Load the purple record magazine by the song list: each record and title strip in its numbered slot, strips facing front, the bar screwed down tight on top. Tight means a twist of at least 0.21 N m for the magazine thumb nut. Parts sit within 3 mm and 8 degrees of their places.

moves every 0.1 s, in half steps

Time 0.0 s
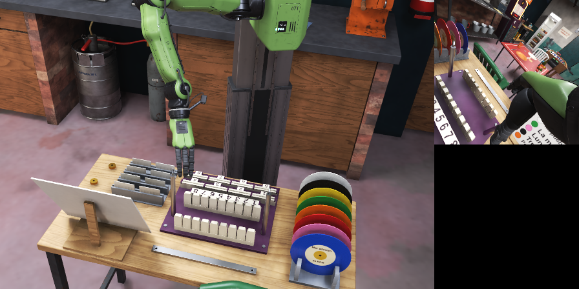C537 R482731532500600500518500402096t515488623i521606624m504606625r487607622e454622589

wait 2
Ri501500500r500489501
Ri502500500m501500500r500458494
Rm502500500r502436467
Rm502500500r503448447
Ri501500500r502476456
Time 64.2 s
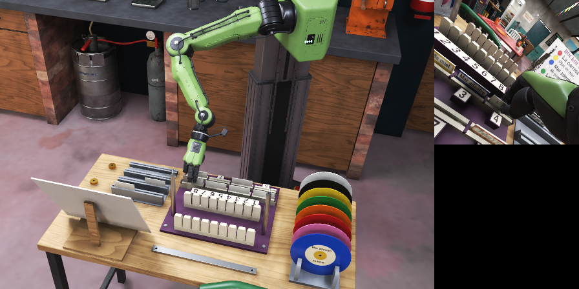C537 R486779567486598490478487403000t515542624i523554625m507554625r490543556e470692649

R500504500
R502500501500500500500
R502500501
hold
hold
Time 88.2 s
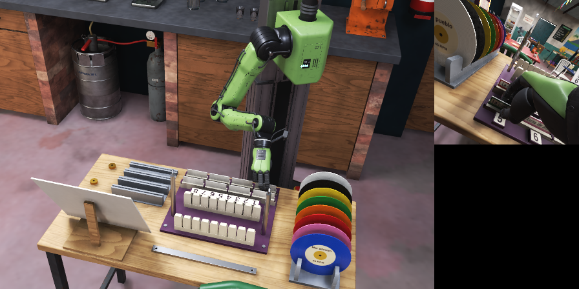C537 R552784565513598483476487404010t515534624i524560625m505559625r490542559e513765656

Rr500499505
Rr500500504
hold
hold
R500498500
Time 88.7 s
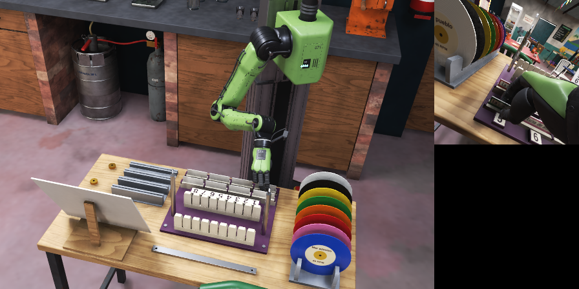C537 R552784565513598483476487404012t515534624i524561625m506560625r490540566e513765656

R500488500e500488500
R500472500e500470500
R500456500e500458500
R500448500e500456496
R500448500e500458496
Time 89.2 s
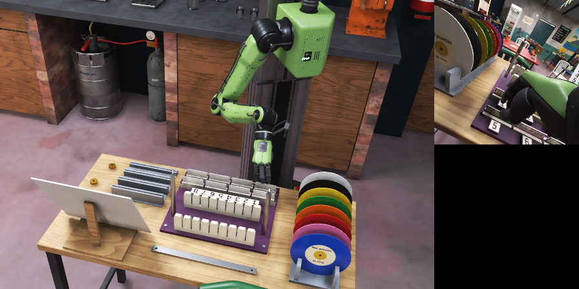C537 R552773565513598483476487404012t515534624i524561625m506560625r490540566e513757656

R500454500e501458498
R500458500e500458500
R500462500e499458502
R500474500e499462506
hold
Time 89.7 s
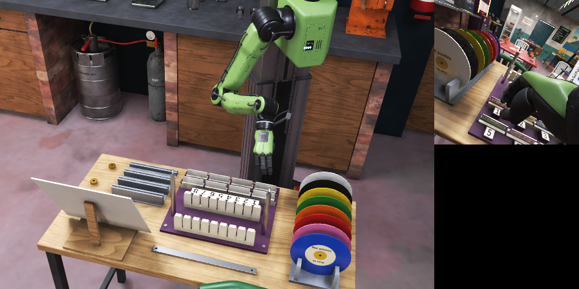C537 R552764565513598483476487404012t515534624i524561625m506560625r490540566e513746656

hold
hold
hold
hold
R485498504501504503500
R466496506502508505500
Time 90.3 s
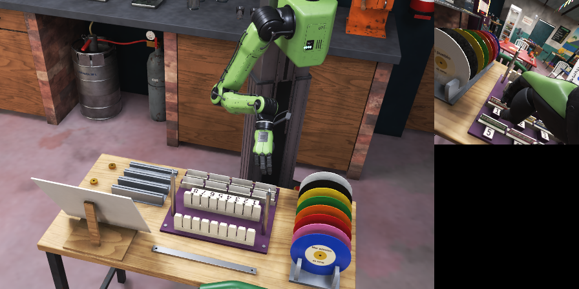C537 R551764565512598483475487404012t515534624i524561625m506560625r490540566e512745656

R447494510503512508500
R430492513504516511500
R413490516506522516500
R400488519504526520500
R392486522503528521500
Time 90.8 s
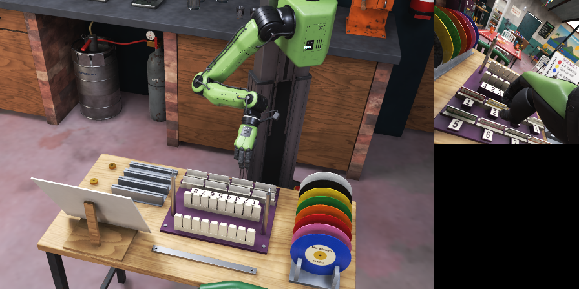C537 R530762569498599486460486409012t515534624i524561625m506560625r490540566e491731654

R390486523502528523500
R401488522502526523500
R416490518501524521500
R434492513501520516500
R451494510500514513500
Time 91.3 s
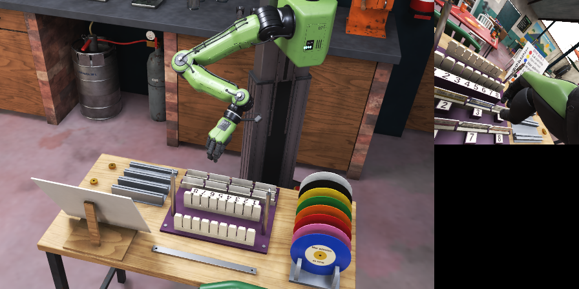C537 R504759574477597490444478420012t515534624i524561625m506560625r490540566e474708649

R472496507501508507500
hold
hold
R500498500500500500500
hold
